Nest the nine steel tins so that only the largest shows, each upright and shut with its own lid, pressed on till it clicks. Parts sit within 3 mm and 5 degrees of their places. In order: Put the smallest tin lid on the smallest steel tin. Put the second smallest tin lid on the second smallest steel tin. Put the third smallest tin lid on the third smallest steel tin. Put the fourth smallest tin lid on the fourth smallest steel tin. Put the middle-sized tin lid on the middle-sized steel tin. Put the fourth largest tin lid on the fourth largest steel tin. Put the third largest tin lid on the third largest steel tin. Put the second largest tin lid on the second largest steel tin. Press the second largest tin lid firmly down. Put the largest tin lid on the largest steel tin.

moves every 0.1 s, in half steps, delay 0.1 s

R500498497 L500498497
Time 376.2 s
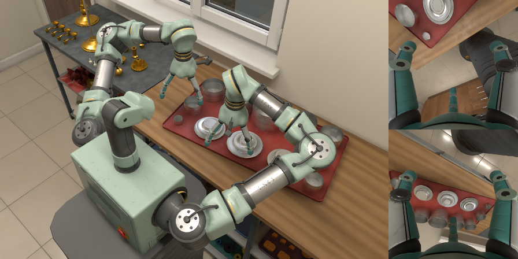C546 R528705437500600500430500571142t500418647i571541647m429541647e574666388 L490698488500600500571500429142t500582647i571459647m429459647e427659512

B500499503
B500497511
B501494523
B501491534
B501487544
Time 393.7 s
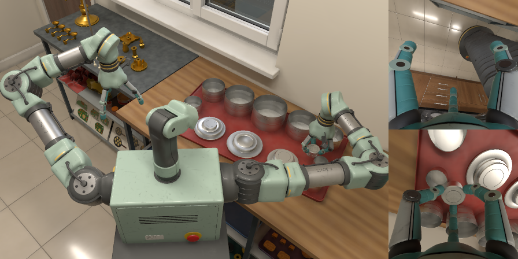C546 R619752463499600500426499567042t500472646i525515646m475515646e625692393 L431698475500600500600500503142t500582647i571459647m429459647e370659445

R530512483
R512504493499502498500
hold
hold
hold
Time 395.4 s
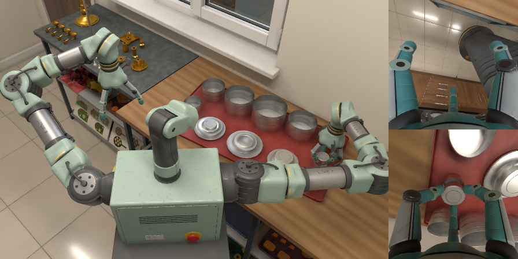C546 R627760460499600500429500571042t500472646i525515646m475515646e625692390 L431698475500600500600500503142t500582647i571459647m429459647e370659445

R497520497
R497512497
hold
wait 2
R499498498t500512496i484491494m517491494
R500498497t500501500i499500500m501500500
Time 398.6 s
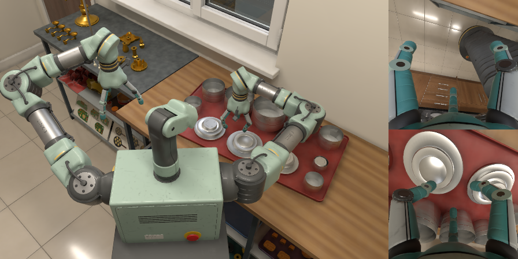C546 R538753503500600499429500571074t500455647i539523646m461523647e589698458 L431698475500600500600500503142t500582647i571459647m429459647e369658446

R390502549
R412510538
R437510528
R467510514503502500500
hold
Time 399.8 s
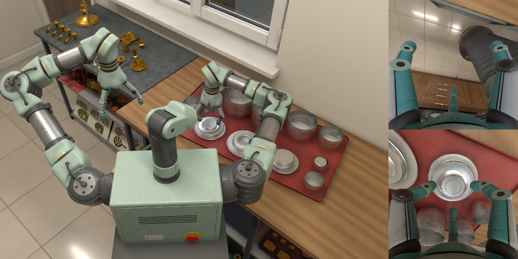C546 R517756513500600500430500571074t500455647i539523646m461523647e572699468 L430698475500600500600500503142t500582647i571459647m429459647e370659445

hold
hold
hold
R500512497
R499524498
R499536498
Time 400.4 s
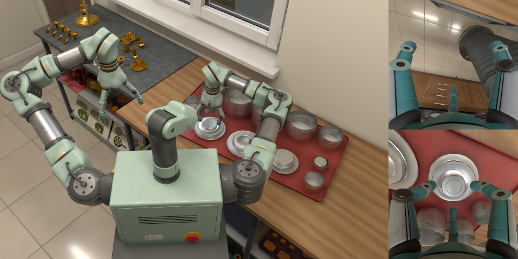C546 R517757513500600500430500571074t500455647i539523646m461523647e572701468 L430698475500600500600500503142t500582647i571459647m429459647e370659445

R499536498
R500532497
R500526497
R500514497
hold
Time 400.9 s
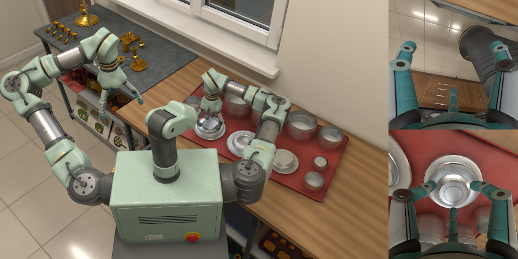C546 R517765513500600500430500571074t500455647i539523646m461523647e571705468 L430698475500600500600500503142t500582647i571459647m429459647e370659445

hold
R500498497
hold
Rt500505500i497498500m503498500
Ri496497500m504497500
Rt500506500
Rt500506500i496497500m504497500
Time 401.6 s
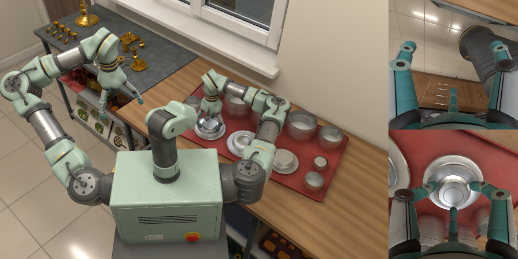C546 R517765513500600500430500571067t500459647i536521646m464521647e571705468 L430698475500600500600500503142t500582647i571459647m429459647e370659445

Rt500506500i496498500m504498500
Rt500506500i496498500m504498500
Rt500501500i499500500m504498500
Rt500506498i493496498m507496498
Rt500516494i481489493m519489493
Rt500525490i470482486m529483486
R500496497t500526490i468481485m531482485
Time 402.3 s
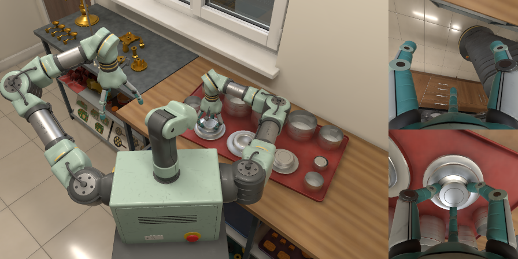C546 R517765513500600500430500571056t500466646i532519646m468518646e571705468 L430698475500600500600500503142t500582647i571459647m429459647e370659445

R506484495
R515472490i469482486
R544466477
R573468463
R600474452
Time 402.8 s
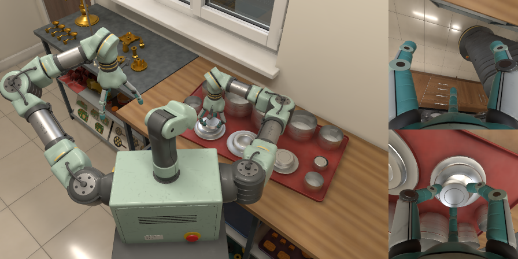C546 R523760510500600500430499571055t500467646i532518646m468518646e578702464 L430698475500600500600500503142t500582647i571459647m429459647e370659445

R612480445
R617486441
R617490441
R617492441
R615490442
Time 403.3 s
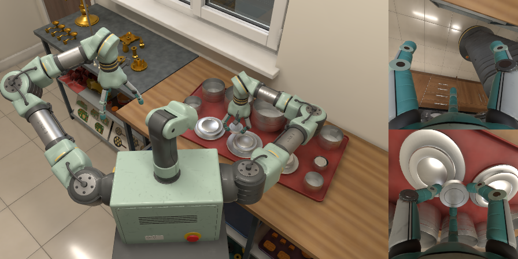C546 R549758497499600501430499571055t500467646i532518646m468518646e600700448 L431698475500600500600500503142t500582647i571459647m429459647e370659445

R615490442499498498500
R615490442
R617490441
R618490442
R615490442
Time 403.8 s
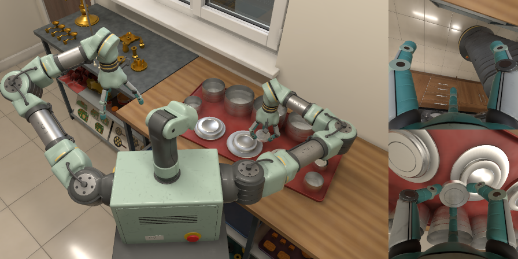C546 R576756484500600500429499571055t500467646i532518646m468518646e616697426 L431698475500600500600500503142t500582647i571459647m429459647e370659445

R615490442
R615490442
R615488442
R615488442
R615490442t500524491i469483486m531483486
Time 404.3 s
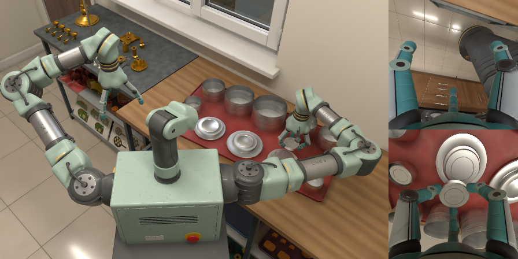C546 R603754472499600500429499570055t500467646i532518646m468518646e624695404 L431698475500600500600500503142t500582647i571459647m429459647e370659445

R614494443
R608498446
R587506455
R562512468
R532510482
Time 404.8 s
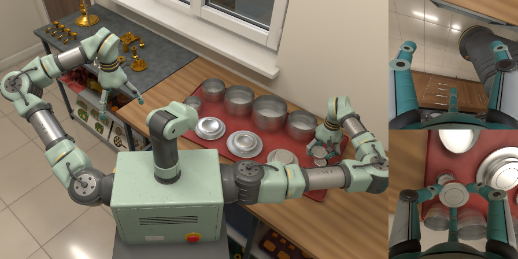C546 R625755461499600500429499570055t500467646i532519646m468518646e625693390 L431698475500600500600500503142t500582647i571459647m429459647e370659445

R512504493
hold
hold
Rm532484486
hold
hold
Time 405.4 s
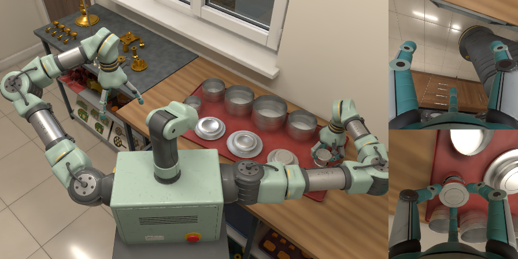C546 R627756460500600500429500571055t500467646i532519646m469519646e625693389 L431698475500600500600500503142t500582647i571459647m429459647e370659445

R496496498
hold
hold
hold
R499510496
R499522493501500502500
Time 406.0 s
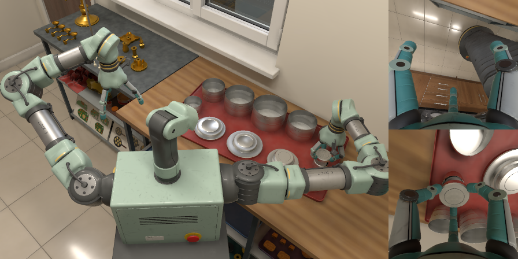C546 R627756460500600500429500571055t500467646i532519646m469519646e625693389 L431698475500600500600500503142t500582647i571459647m429459647e370659445

R499526493
R499522496
R499516498
R499516498
R499516498
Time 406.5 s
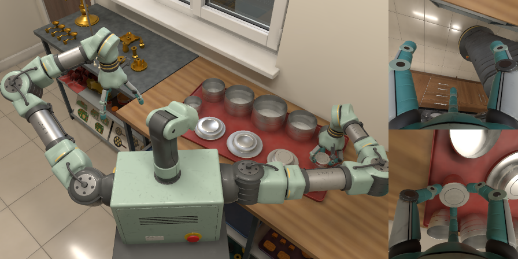C546 R627762459499600501429499571055t500467646i532519646m469519646e625693389 L431698475500600500600500503142t500582647i571459647m429459647e370659445

R499516498
R497516497
R497516497
R497516497
R497518497
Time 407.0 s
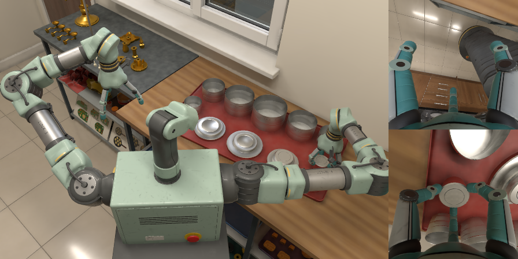C546 R627766459499600501429499571055t500467646i532519646m469519646e626694389 L431698475500600500600500503142t500582647i571459647m429459647e370659445

R499518498
Rt500524490m530482486
R499516498
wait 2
R499506498
R499496498
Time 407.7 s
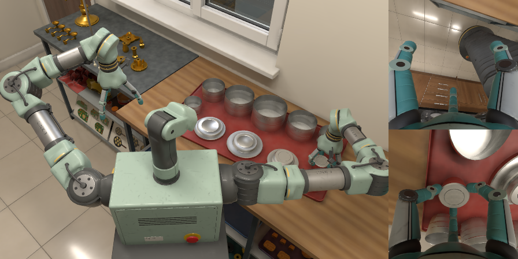C546 R627766459499600501429499571055t500467645i532518645m469518646e625694390 L430698474500600500600500503142t500582647i571459647m429459647e370659445

R497482497
R496462495
R491434486
R483414473
R468416448e502494455
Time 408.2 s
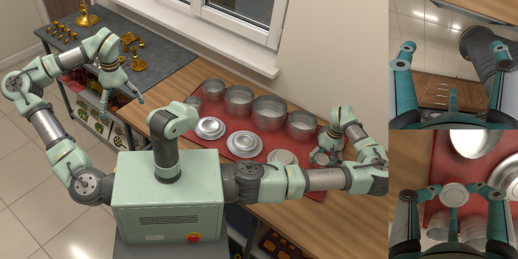C546 R626759458499600501429499570055t500467645i532519646m468518646e626692387 L431698475500600500600500503142t500582647i571459647m429459647e370659445

R455430429e501496438
R446458412e496500423
R445478411
R454502424t500524491i470482486
R467512447
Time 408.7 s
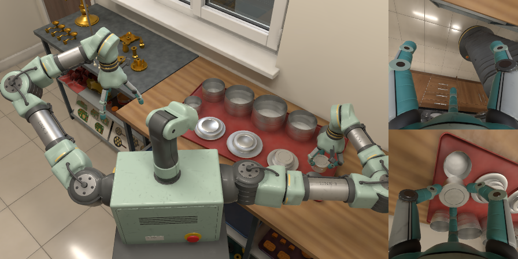C546 R616748442500600501429499571055t500467645i532519646m468518646e624691370 L431698475500600500600500503142t500582647i571459647m429459647e370659445

R482512471
hold
hold
hold
hold
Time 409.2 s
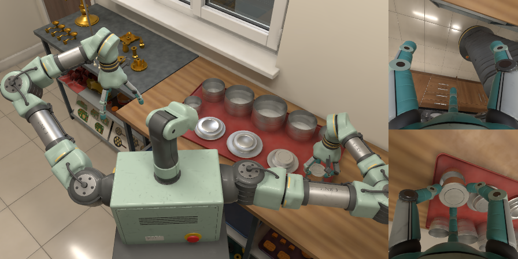C546 R613750437499600501429499571055t500467646i532518646m468518646e624691367 L431698475500600500600500503142t500582647i571459647m429459647e370659445

R499516496
R502536493501500502500
R503544495
R502536496
R499528498
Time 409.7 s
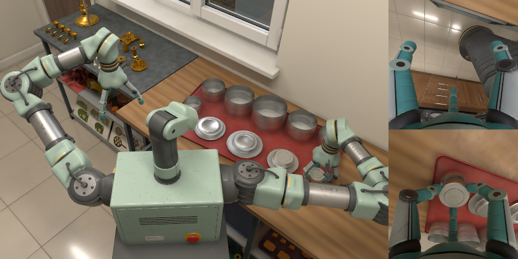C546 R614757436498600501429498571055t500467646i532518646m468518646e624692366 L431698475500600500600500503142t500582647i571459647m429459647e370659445

R497522497
R499512498
R499504498
hold
hold
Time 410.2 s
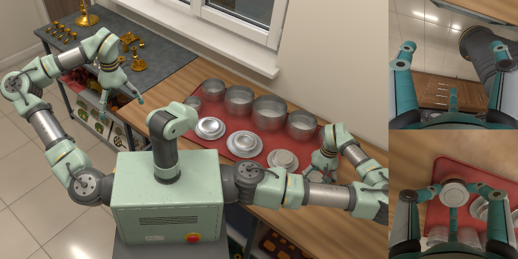C546 R614761436498600501429498571055t500467646i532518646m468518646e624692367 L431698475500600500600500503142t500582647i571459647m429459647e370659445

hold
R499498498t500513496i484490495m517491495
Rt500501500i499500500m501500500
R500498497t500499500i501501500m499501500
Rt500497500i502501500m498501500
Rt500497500i502501500m497501500
R496494498t500491500i506503500m493503500
R493482504t500486500i510506500m489506500
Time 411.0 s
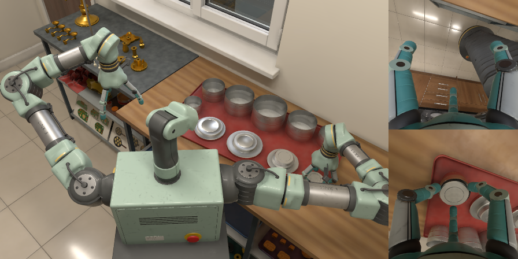C546 R614761436498600501429498571062t500463646i535520646m465520646e624692366 L431698475500600500600500503142t500582647i571459647m429459647e370659445

R485470513499500498500m491505500
R466464538t500492500
R447466561499500498500
R429474581499500498500m499501500
R423480589
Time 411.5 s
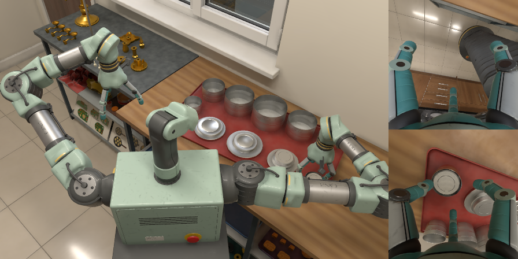C546 R608755444499600500429499571086t500449646i544526646m456525646e625692379 L431698475500600500600500503142t500582647i571459647m429459647e370659445

R421488590500500497500
R426494583
R441504566
R458512547
R476510525
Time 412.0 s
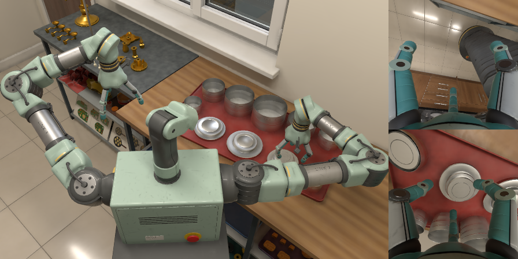C546 R592754463501600500429501571086t500449646i544526646m456526646e624694402 L431698475500600500600500503142t500582647i571459647m429459647e370659445

hold
hold
hold
hold
R497510500
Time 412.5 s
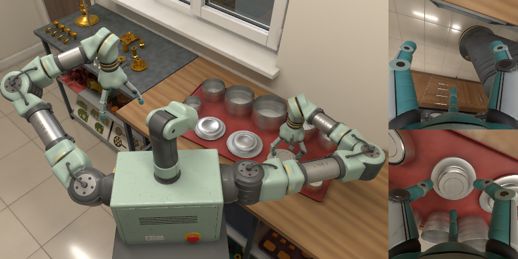C546 R590756465500600500429500571086t500449646i544526646m456526646e624695403 L431698475500600500600500503142t500582647i571459647m429459647e370659445

R497524500
R497534497
R497536497
R497532497
R499524498
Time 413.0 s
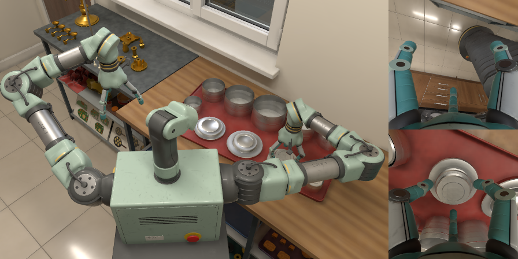C546 R590763465500600500429500571086t500449646i544526646m456526646e624696404 L431698475500600500600500503142t500582647i571459647m429459647e370659445

R499512498
R499504498
hold
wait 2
Rt500505500i495497500m504497500
hold
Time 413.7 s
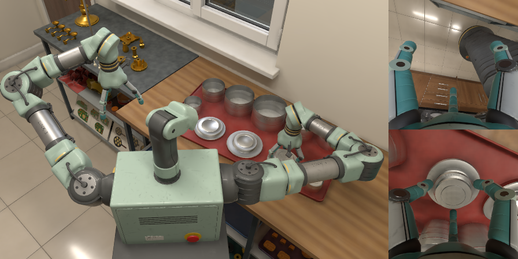C546 R590765465500600500429500571085t500449646i544525646m456525646e624697404 L431698475500600500600500503142t500582647i571459647m429459647e370659445

Rt500505500m505497500
Rt500505500i496497500m505498500
Rt500505500i496497500m505498500
Rt500505500i496498500m504498500
Ri495497500m505497500
Rt500513498i482490496m517490496
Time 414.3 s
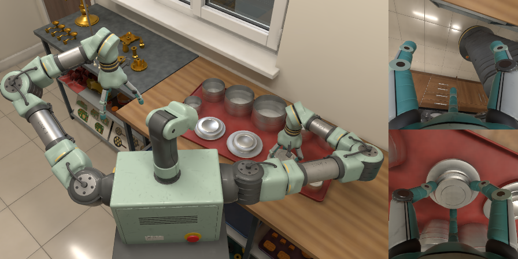C546 R590765465500600500429500571070t500457646i537521646m462521647e624697404 L431698475500600500600500503142t500582647i571459647m429459647e370659445

Rt500523494i471483490m529483490
Rt500526492i467481487m533481487
R500490497i468482487
R502476493m532482487
R515462477
R535454454
R557454430
